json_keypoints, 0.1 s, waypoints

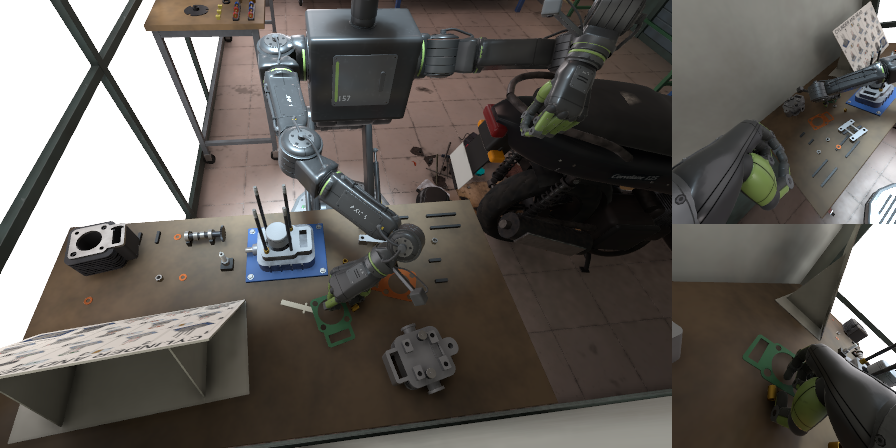R 623 -101 797, 6 -12 -99, 25 -96 13, 9, tips 17 30 106, 18 64 108, 7 43 75, -10 40 66, -22 39 59. L 401 272 1089, -8 -25 -96, -94 34 -1, 0, tips 17 -39 106, 19 -51 107, 7 -44 68, -10 -42 60, -22 -40 55. Base. Camera 859 -168 1498, -55 9 -83, 11 99 3
{"right": {"points": [615.9, -87.1, 916.4, 619.4, -87.2, 795.6, 626.5, -114.7, 799.3], "thumb": [17.4, 30.0, 106.0], "index": [17.8, 64.0, 107.8], "middle": [6.6, 43.2, 74.7], "ring": [-9.8, 39.8, 65.8], "little": [-21.7, 39.2, 59.3]}, "left": {"points": [411.0, 301.6, 1204.8, 391.6, 275.1, 1088.9, 410.4, 268.3, 1089.1], "thumb": [17.3, -38.8, 106.2], "index": [19.3, -50.8, 107.0], "middle": [6.8, -44.0, 67.7], "ring": [-9.9, -41.5, 60.4], "little": [-21.8, -40.4, 54.5]}, "base": [0.0, 0.0, 0.000]}

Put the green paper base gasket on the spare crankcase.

{"right": {"points": [615.5, -86.9, 916.3, 619.7, -89.5, 795.8, 625.5, -112.3, 798.9], "thumb": [17.5, 33.0, 107.0], "index": [17.8, 59.0, 107.8], "middle": [6.6, 43.8, 74.2], "ring": [-10.0, 39.9, 65.0], "little": [-21.3, 39.2, 58.0]}, "left": {"points": [410.7, 301.7, 1204.7, 391.3, 274.9, 1088.9, 410.6, 268.1, 1089.1], "thumb": [17.7, -41.3, 105.2], "index": [20.0, -48.6, 105.9], "middle": [6.7, -44.3, 66.9], "ring": [-9.9, -41.7, 60.3], "little": [-21.4, -40.2, 54.1]}, "base": [0.0, -0.1, 0.000]}
